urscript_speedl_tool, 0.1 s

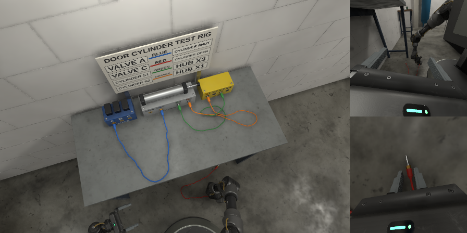R 379 2025 33, 50 87 -3, -5 -1 -100, 28. L -261 1400 -78, 92 10 38, 34 30 -89, 110. Base. Camera 2052, -1 94 35, 100 1 0

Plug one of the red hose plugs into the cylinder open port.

speedl(in_tool([0.003, 0.001, 0.020, 0.00, 0.00, 0.00]), a=5) # right
rq_move(189) # right
speedl(in_tool([0.000, 0.000, 0.000, 0.00, 0.00, 0.00]), a=5) # left
rq_move(0) # left
set_base([0.000, 0.000, 0.00])
